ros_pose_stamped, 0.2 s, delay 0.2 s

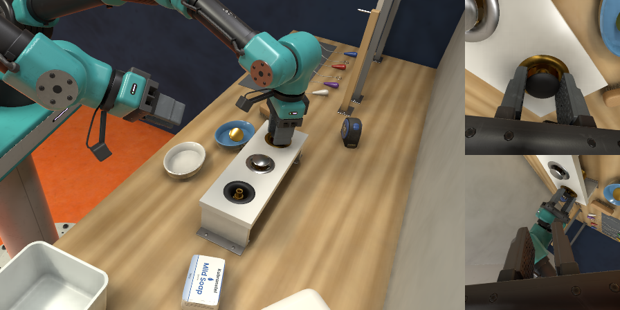R 616 -157 225, 80 37 -47, -60 45 -66, 24. L 799 34 99, 0 0 -100, -43 90 0, 36. Camera 827 -682 612, -14 75 -64, 97 25 8
right_pose: {position: {x: 0.6158, y: -0.1572, z: 0.2254}, orientation: {x: -0.512, y: 0.687, z: -0.104, w: 0.505}}
right_gripper: {position: 0.0236}
left_pose: {position: {x: 0.7987, y: 0.0338, z: 0.0993}, orientation: {x: 0.223, y: -0.975, z: 0.001, w: 0.001}}
left_gripper: {position: 0.0361}

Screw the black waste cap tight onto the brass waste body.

left_pose: {position: {x: 0.7987, y: 0.0338, z: 0.0993}, orientation: {x: -0.204, y: -0.979, z: 0.000, w: 0.001}}
left_gripper: {position: 0.0303}
